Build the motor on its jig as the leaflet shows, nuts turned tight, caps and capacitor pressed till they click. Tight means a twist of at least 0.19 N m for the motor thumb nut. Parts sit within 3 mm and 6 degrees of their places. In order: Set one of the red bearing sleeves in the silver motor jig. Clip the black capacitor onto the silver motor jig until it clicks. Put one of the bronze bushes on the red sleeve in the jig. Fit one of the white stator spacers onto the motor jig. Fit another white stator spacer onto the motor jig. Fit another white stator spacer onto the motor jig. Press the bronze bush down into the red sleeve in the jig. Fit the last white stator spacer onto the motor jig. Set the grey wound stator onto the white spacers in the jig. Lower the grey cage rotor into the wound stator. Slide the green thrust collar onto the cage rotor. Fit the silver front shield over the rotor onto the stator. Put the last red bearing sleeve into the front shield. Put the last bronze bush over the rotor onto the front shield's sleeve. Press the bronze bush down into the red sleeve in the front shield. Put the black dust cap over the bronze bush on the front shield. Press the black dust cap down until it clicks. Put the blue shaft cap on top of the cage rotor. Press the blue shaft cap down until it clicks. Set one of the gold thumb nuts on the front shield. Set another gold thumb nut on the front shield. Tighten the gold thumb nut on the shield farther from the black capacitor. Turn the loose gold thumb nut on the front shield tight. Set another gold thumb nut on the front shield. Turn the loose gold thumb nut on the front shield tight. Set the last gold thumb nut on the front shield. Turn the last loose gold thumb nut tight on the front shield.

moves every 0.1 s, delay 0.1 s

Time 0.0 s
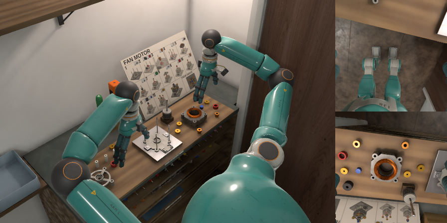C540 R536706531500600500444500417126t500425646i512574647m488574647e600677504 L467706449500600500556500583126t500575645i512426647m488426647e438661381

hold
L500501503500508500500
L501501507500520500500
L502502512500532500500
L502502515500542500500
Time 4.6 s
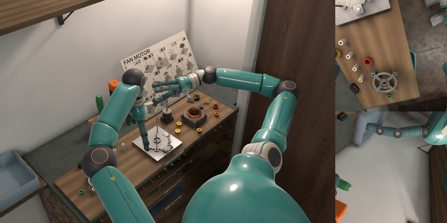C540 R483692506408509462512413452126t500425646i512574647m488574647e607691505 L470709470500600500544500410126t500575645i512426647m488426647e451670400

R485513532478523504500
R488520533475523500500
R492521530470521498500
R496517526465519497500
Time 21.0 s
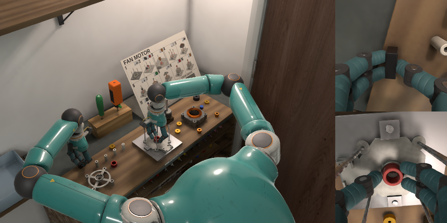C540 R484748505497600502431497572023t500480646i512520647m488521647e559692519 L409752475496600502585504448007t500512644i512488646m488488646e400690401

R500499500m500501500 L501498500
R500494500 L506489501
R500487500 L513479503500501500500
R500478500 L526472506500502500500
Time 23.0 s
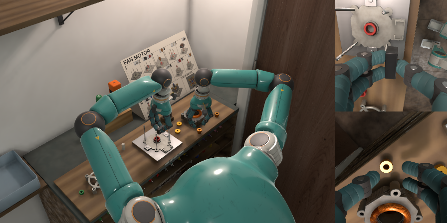C540 R530744523496600499403496478027t500477646i512521647m488522647e606689513 L492725493496600503571505430007t500512644i512488646m488488646e439674442

L511539502500501500500
L504535500
L501526500
L500513500
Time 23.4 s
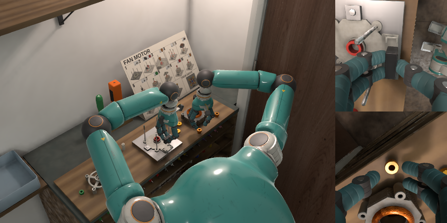C540 R531745523496600499403496476027t500477646i512521647m488522647e607689513 L495739494496600503570505429007t500512644i512488646m488488646e440682445

L500504500
hold
hold
L498507500502499499500
L498513500504498499500
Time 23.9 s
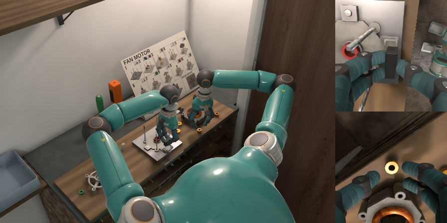C540 R531745523496600499403496476027t500477646i512521647m488522647e607689513 L495741494497600504571505429007t500512644i512488646m488488646e439683445

L498512500503498500500
L499506501
hold
Lt500470482
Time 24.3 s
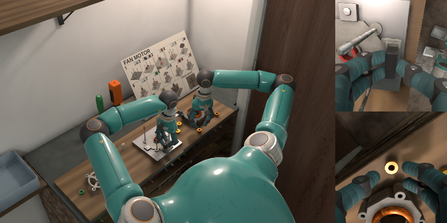C540 R531745523496600499403496476027t500477646i512521647m488522647e607689513 L494745494497600507572507431007t500512644i512488646m488488646e438685444

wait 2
R500508500 L500501500
R501515500501500499500e500500500
R501516500e498501501 L501503500
R500511500t500506500i500496500m500495500 L500503500500501500500
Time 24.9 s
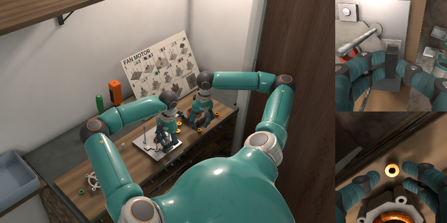C540 R531749524497600499403497476027t500477646i512521647m488522647e606689513 L494745494497600507572507431007t500512644i512488646m488488646e438685444

R500509500i500495500 L500504500
R500506500t500506500i500495500m500495500 L500505500
R500503500t500506500i500495500m500494500
R500502500t500506500i500495500m500495500
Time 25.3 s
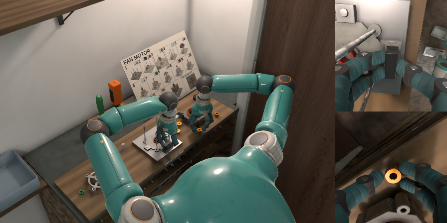C540 R531752524497600500403497476018t500483646i512517647m488518647e606690514 L495747494497600507571507430007t500512644i512488646m488488646e438685444

Rt500501499i500498500m500499500
Rt500505498i500497499m500497499
Rt500508496i500495497m500494497 L500500500
Rt500511495i500493497m500492497
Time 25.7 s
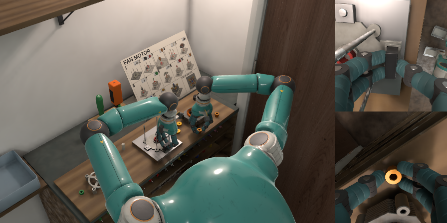C540 R531752524497600500403497476014t500485646i512515647m488516647e606691514 L495747494497600507571507430007t500512644i512488646m488488646e438686444

hold
Ri500493498
Rm500492497 L500501500
L500504500
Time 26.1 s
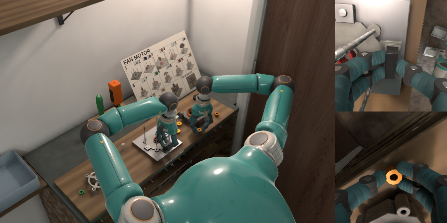C540 R531753524497600500403497476012t500486645i512515646m488516647e606691514 L495747494497600507571507430007t500512644i512488646m488488646e438686444

L500509500
L500512500500499500500
L500516500
L500516499t500468480i500526486m500526487
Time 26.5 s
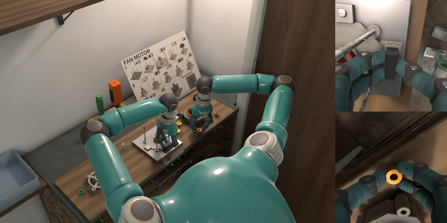C540 R531752523497600500403497476012t500486645i512515646m488516647e606691514 L495748494497600508572508431007t500512644i512488646m488488645e438686444

hold
hold
hold
L500509500t500476487i500521491m500521491
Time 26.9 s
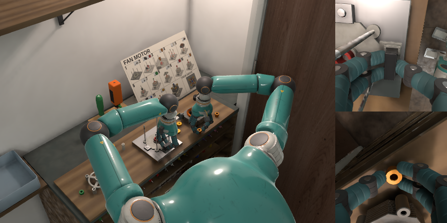C540 R531753523497600500403497476012t500486645i512515646m488516647e606691514 L495748494497600508572508431007t500511643i512488646m488488645e437686444

L500504500t500491497i500508498m500508498
L500503500t500501500i500499500m500499500
L500503500t500502500i500498500m500498500
R500500500 Lt500503499i500497499m500497499
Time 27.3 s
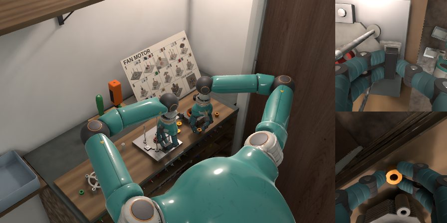C540 R531753523497600500403497476012t500486645i512515646m488516647e606691514 L495748494496600507572507431009t500513644i512487646m488487646e438686445

L500502500t500503500i500496500m500497500
L500499500t500506501i500494500m500495500
L500496500t500506502m500495501
L500492500
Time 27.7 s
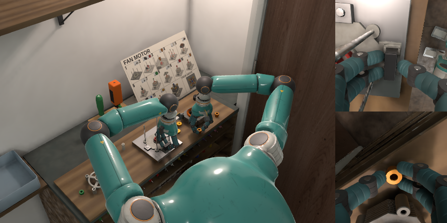C540 R531753523497600500403497476012t500486645i512515646m488516647e606691514 L495748494497600507572507431017t500517644i512482646m488483646e438686445

L500487500
L500478500
R499498500 L499469500t500501500
R496488498500499500500 L498462500
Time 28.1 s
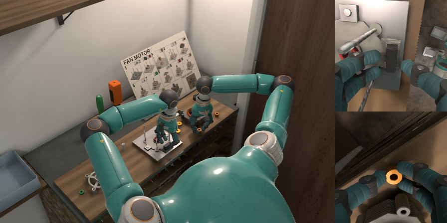C540 R531752523497600500403497476012t500486645i512515646m488516647e606691514 L495741494497600507572507431025t500521646i512479646m488480646e438681444

R490476496500497500500 L495460499499499500500t500497500i500503500m500503500
R480467493500494500500 L484466498499496500500t500496499i500502500m500502500
R471464490500491500500 L471476497499492500500t500488496i500508498m500508498
R464465488500489500500t500509497i500492497 L458488496499489499500t500497499i500501500m500502500e475493481
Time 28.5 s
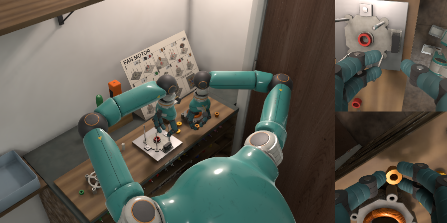C540 R525742521497600499405497470012t500486645i512515646m488516647e599688516 L490725493496600506575507434021t500519645i512481646m488481646e435675440

R461467486500487500500e458492510 L450498495499486499500t500491497i500507498m500507498e471497478
R460470485500487499500e455489507 L447506494498485500500t500505502i500499501m500498501
R458473485500487500500 L447511493498486500500
R455479485500486500500 L448515494499486500500
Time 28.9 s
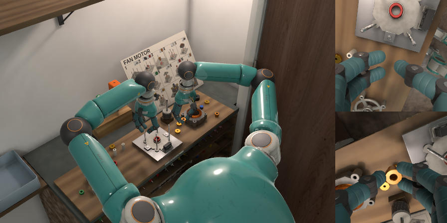C540 R511729516497600499411497455013t500486645i512515646m488515646e585686519 L472724491497600504585505448009t500512643i512486645m488486645e426674433

R455486484500485500500 L449516494499486500500i500498501
R458497485500486500500 L451517494499487500500
R465510487500489500500 L455518495499488500500
R475524491500492501500 L465515496499491501500
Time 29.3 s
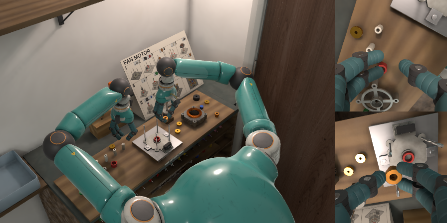C540 R490724509498600498423497436012t500486645i512515646m488515646e561685519 L448732488497600501595503468018t500518645i512483647m488483646e413680422

R484533494500495501500 L476510497499494501500
R493532497 L488505499
R498524499e500508501 L496502500500499500500
R500513500
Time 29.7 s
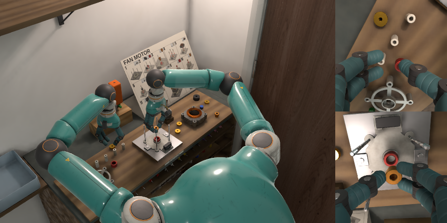C540 R484735506498600498428497431012t500486645i512515646m488515646e557691519 L439736487496600500597503475019t500518645i512483647m488483646e411682419

hold
hold
hold
R502509500
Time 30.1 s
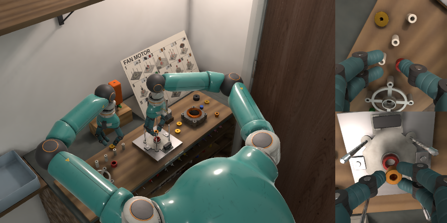C540 R484738506498600498428497431012t500486645i512515646m488515646e558691519 L439736487496600500597503476019t500518645i512483647m488483646e411682419

R503517500501500501500
R503516500
R501509500
R500506500
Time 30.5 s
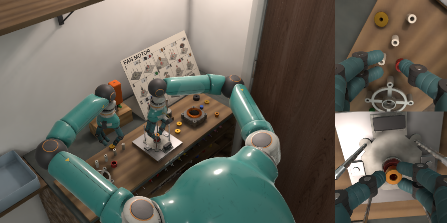C540 R485744506497600499428497431012t500486645i512515646m488515646e559694520 L439736487496600500597503476019t500518645i512483647m488483646e411682419

R500506500
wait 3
R500504500t500505499i500496499m500496499
Rt500501500i500499500m500499500
Rt500498500i500502500m500502500
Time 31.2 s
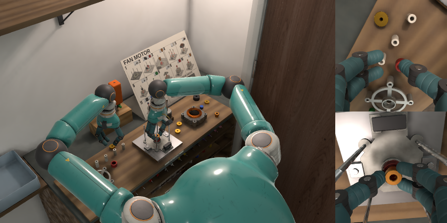C540 R485745506496600499428497431013t500485646i512514646m488515646e559695520 L439736487496600500597503476019t500518645i512483647m488483646e411682419

R500501501t500497500i500503500m500503500
R500493500t500497500i500504500m500504500
R500485500500500499500
R500487500t500498500m500501500
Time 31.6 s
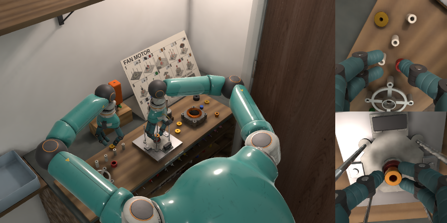C540 R485743507497600499428497431019t500482646i512518646m488519646e559693520 L439736487496600500597503476019t500518645i512483647m488483646e411682419

R500493500t500506499i500497500m500496500
R500497500
R500498500i500496500m500496500
Rt500503500i500496500m500495500
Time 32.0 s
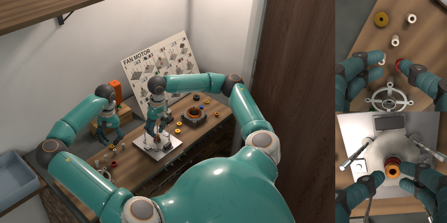C540 R485740507498600499428497431013t500486645i512516646m488516646e559692520 L439736487496600500597503476019t500518645i512483647m488483646e411682419

R500501500i500496500
R500502500t500499500i500499500m500499500
R500503500t500505498i500497499m500497499
R500505500t500501500i500498500m500498500
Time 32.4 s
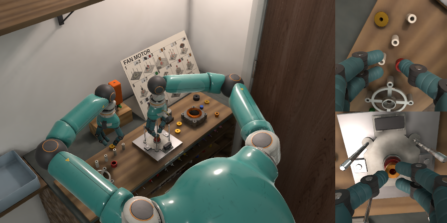C540 R485741507498600499428497431008t500488645i512513646m488513646e559693520 L439736487496600500597503476019t500518645i512483647m488483646e411682419

R500508500t500504499i500497499m500497499
R500510500t500508497i500494498m500494498
R501514500t500498501i500500501m500500501
R501517500m500502502
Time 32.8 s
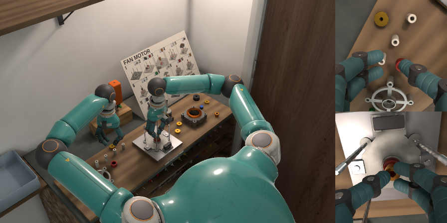C540 R485743506497600499428497431001t500492644i512511645m488509645e559694520 L439736487496600500597503476019t500518645i512483647m488483646e411682419

R501518500t500495502m500505503
R501518500t500494502i500500501m500508504
R501517500t500494503m500509506
Rt500494503m500511506
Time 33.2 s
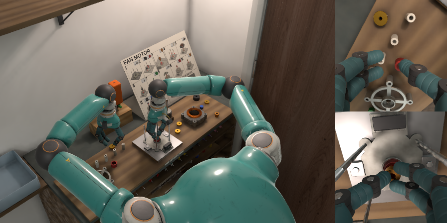C540 R485744506496600500428497431000t500491643i512511647m488505643e559695520 L439735487496600500597504476019t500518645i512483647m488483646e411682419

Ri500498500m500510506
Rt500499501i500496498m500506503
R501518500t500501500i500495498m500504502
R501519500
R501520500t500502500
R501520500i500495498m500502503
Rt500503500i500494498
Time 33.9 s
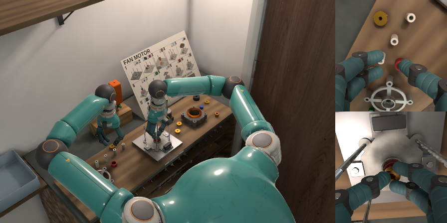C540 R485744506496600500428497431000t500491642i512510646m488505642e559695520 L439735487496600500597504476019t500518645i512483647m488483646e411682419

Rt500504500m500501503
Rt500505499i500493497m500500502
Rt500506499
R501518500i500492497m500499502 L500501503
R501509500t500508498i500491496m500499501 L506505509
R500499500 L513509516
R500493500t500509497i500490496m500498501 L518512521500500501500
R501487501e500490499 L520512521501500501500
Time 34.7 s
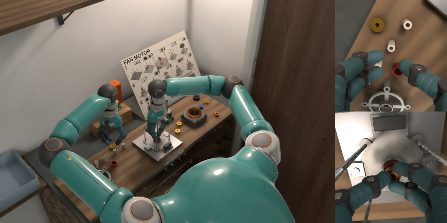C540 R485744507498600499428498431000t500492643i512510647m488503642e559695520 L442737490497600500597503476019t500518645i512483647m488483646e413683423

R508484507t500492502i500507502m500511504 L517510517
R516484516t500464506i500531506m500535506 L512508512
R527489526499499499500t500452505i500548504m500552503 L506505507
R536493533t500453500m500544500
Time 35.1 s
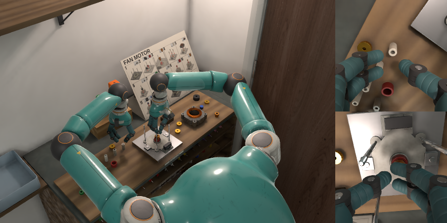C540 R489737511498600499428497431027t500477647i512520649m488522649e565691520 L449742498496600501597504476019t500518645i512483647m488483646e420685431

R540497537500500499500t500471497i500532497m500529497
R541500538
R540502538500500498500t500495499e533497498
R539502537e531496496 Le501497501
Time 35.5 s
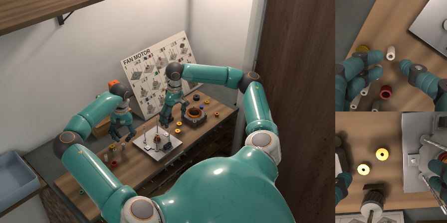C540 R507736527499600498428498431102t500440645i512558647m488559647e582690520 L449742499496600501597505476019t500518645i512483647m488483646e420686431

R538502536e529497495
R536502534500500499500
R529506527
R519503519
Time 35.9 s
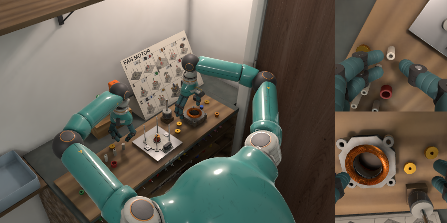C540 R523737542501600498428499431104t500439645i512560647m488560647e592690518 L449742498496600501597504476019t500518645i512483647m488483646e420684431

R510502509
hold
R500500500
hold
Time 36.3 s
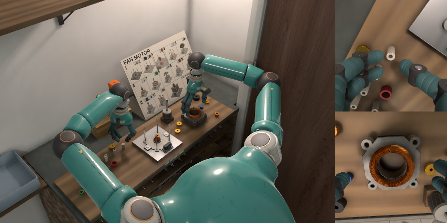C540 R526738545501600498428499431104t500439645i512560647m488560647e594690518 L449742498496600501597504476019t500518645i512483647m488483646e420684431

hold
hold
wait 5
R499507500501500500500 L501507499
R499516500502500501500 L501514498501500501500
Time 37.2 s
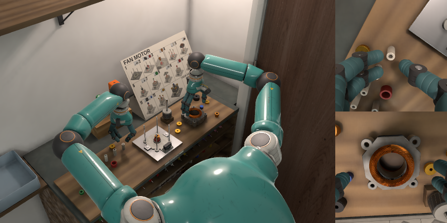C540 R526738545501600498428500431104t500439645i512560647m488560647e593690518 L449742499496600501597504476019t500518645i512483647m488483646e420684431

R499525500502500501500 L500520498
R500529500t500506500i500496500m500496500 L500521499t500497500i500504500m500504500
R500522500t500507500m500495500 L500516499t500496500i500505500
R500511500i500495500 L500508500t500496500i500505500m500505500
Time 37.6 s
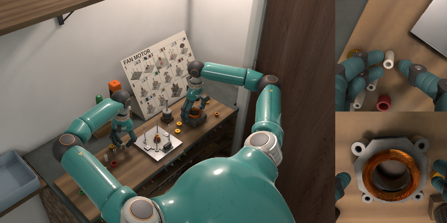C540 R526748545500600500428501430100t500442645i512558647m488559647e595693518 L449750498495600501597506476016t500517645i512484647m488484646e419688430

R500503500t500502500i500495500m500495500 L500503500t500496500i500505500m500505500
R500501500i500495500m500495500 Lt500496500i500505500m500505500
R500501500t500501500i500495500m500495500 L500501500t500496500i500505500m500505500
Rt500502500i500499500m500495500 Lt500496500i500501500m500505500
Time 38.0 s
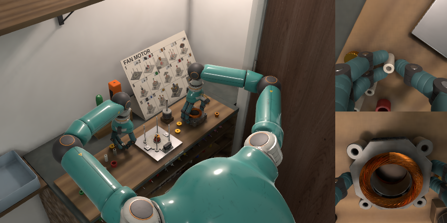C540 R526750545500600500428500431091t500445645i512553647m488553647e595694518 L449751498495600502597506476005t500512645i512489647m488490647e419689430

Rt500501500i500501500m500501500 Lt500501500m500505500
Rt500514500i500489500m500489500 Lt500499500i500503499m500501500
Rt500529498i500476499m500477499 Lt500495498i500507498m500502499
Rt500541494i500467497m500467497 Lt500493497i500508497m500503498
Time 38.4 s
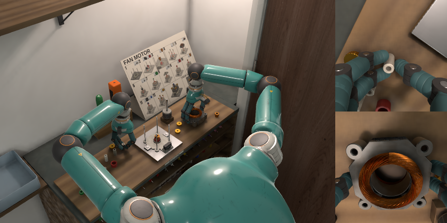C540 R526750545500600500428500431087t500447645i512551646m488551646e595694518 L449751498495600502597506476003t500511645i512490647m488493647e419689430

hold
Rt500542492i500466496m500466496 Lt500493497m500504498
hold
hold
